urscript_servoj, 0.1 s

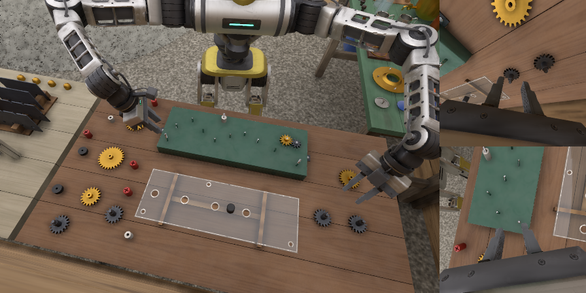R joints 116 70 -118 110 -59 74 -70, 380 -248 958, -10 42 -90, 97 23 0, 34. L joints 104 54 -115 70 -60 62 -44, 571 330 940, 25 -34 -91, 79 62 -1, 34. Torso joints 379. Base. Camera 809 -50 1559, -51 0 -86, -4 100 2
servoj([2.0200, 1.2181, -2.0575, 1.9232, -1.0335, 1.2903, -1.2254]) # right
rq_move(177) # right
servoj([1.8220, 0.9359, -2.0034, 1.2300, -1.0405, 1.0831, -0.7602]) # left
rq_move(176) # left
set_torso([0.379])
set_base([0.000, 0.000, 0.0000])

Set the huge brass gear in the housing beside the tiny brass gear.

servoj([1.9837, 1.2684, -2.0471, 1.7580, -1.0417, 1.3564, -1.3372]) # right
servoj([1.7217, 0.8244, -1.9748, 0.9483, -0.9999, 1.0664, -0.7830]) # left
